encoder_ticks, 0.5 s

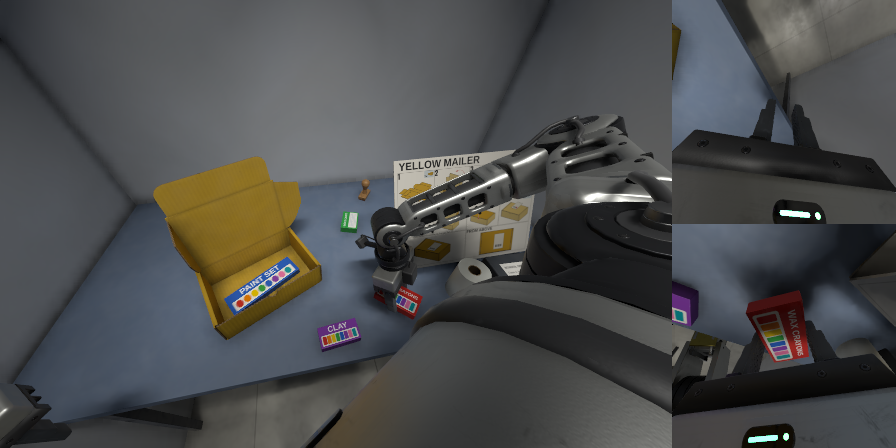R joints 72 79 -112 128 -109 75 35, 216 -328 46, -26 -9 -96, 32 -95 0, 55. L joints 93 67 -111 130 -107 72 -90, 343 246 135, 10 0 -99, -40 92 -4, 24. Torso joints 468. Base. Head -39 45. Camera 104 -51 544, 56 -44 -70, -62 -78 0
2870,2941,770,3500,803,2900,2446,55,3105,2806,779,3528,829,2872,1023,24,468,0,0,2048,1610,2556

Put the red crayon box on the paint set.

2914,2990,815,3556,855,2974,2431,45,3105,2806,779,3529,828,2872,1023,24,468,0,0,2048,1609,2556
